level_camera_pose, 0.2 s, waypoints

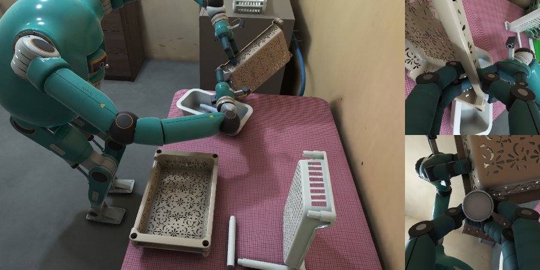R 67 563 913, -4 -9 100, 34 94 10, 1, tips 0 -11 145, 12 18 149, -12 -3 140. L 113 540 957, 31 62 -72, -37 -62 -69, 0, tips 0 9 144, 12 -6 147, -12 -3 145. Camera 1475, 0 68 73, 100 0 0
R517641478496491600534594510001t500500500i500500500m500500500 L528635489531562428463438431000t500500500i500500500m500500500

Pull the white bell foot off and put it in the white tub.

R517640479496492600524597509014t500491499i500508499m500513502 L528634490527563427459439432000t500473482i500525486m500517490
